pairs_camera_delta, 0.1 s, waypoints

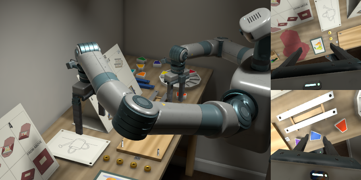R 198 57 2021, -2 88 48, 77 -29 56, 65. L -156 110 1427, -1 88 47, 49 -41 77, 128. Base. Camera 1052, 2 -88 -47

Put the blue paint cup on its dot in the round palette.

R: position x=-2 y=+21 z=+11 rotation rx=+0.0 ry=+0.0 rz=-0.1 | L: position x=+0 y=-1 z=+0 rotation rx=+0.0 ry=+0.0 rz=+0.1 | base forward=+1 left=+0 turn_left=+0.1
